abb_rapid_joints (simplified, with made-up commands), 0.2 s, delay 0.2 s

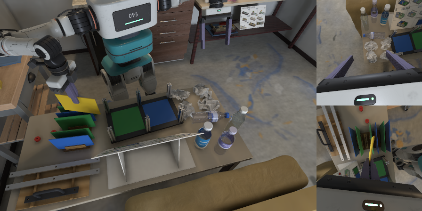R joints 111 87 -95 121 -81 103 -14, 335 -402 1030, 0 -1 -100, -75 66 0, 3. L joints 107 79 -79 124 -85 88 -150, 429 311 1109, 42 -12 -90, -29 -96 0, 128. Torso joints 383. Base. Camera 939 -373 1616, -52 34 -79, 54 84 1
T_ROB_R: MoveAbsJ [111.1,86.8,-95.4,120.6,-81.2,103.3,-13.8], v10, fine, tool0;
T_ROB_R: g_MoveTo 2.9;
T_ROB_L: MoveAbsJ [106.7,79.0,-79.4,124.5,-84.8,87.9,-150.1], v10, fine, tool0;
T_ROB_L: g_MoveTo 128.0;
Set_torso [383.0];
Set_base [0.0,0.0,0.0];

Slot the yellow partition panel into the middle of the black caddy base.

T_ROB_R: MoveAbsJ [116.6,74.0,-102.6,122.8,-77.1,96.9,18.1], v300, fine, tool0;
T_ROB_R: g_MoveTo 0.1;
T_ROB_L: MoveAbsJ [106.7,79.1,-79.4,124.5,-84.8,87.9,-150.2], v10, fine, tool0;
Set_base [0.1,-0.1,0.0];
